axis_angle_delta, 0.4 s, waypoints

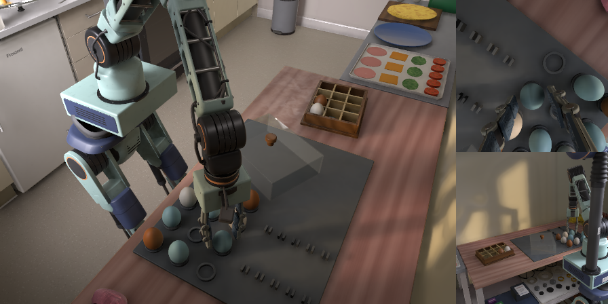R 504 -247 65, 0 0 -100, -63 -77 0, 52. Base. Camera 737 -642 720, -36 65 -67, 87 49 0

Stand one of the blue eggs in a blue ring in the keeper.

position: 0.1 0.0 0.0; gripper: 3.6
base: 0.0 0.0 0.0
